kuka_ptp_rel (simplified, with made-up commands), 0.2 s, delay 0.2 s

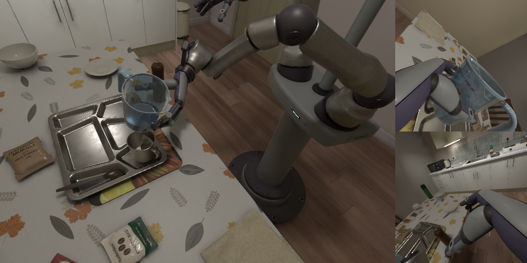R joints -30 1 124 92 -54 -15, 455 -194 1076, 73 31 -61, 37 -93 -3, 106, tips 16 -12 136, 28 115 137, 6 116 138, -18 116 134. L joints -24 63 88 -102 78 -118, 721 114 944, 97 19 -14, 23 -90 38, 106, tips 17 10 136, 29 -120 134, 5 -113 138, -17 -110 135. Camera 737 618 1379, -22 -64 -74, -96 26 7

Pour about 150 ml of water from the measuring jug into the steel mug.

L: PTP_REL {A1 0.07, A2 1.70, A3 -2.84, A4 -4.36, A5 -4.91, A6 2.23}
L: GRIP(95.2)
L: SET_thumb({thumb_x -1.1, thumb_y 0.5, thumb_z -0.9})
L: SET_ring({ring_x -0.9, ring_y -0.9, ring_z -0.7})
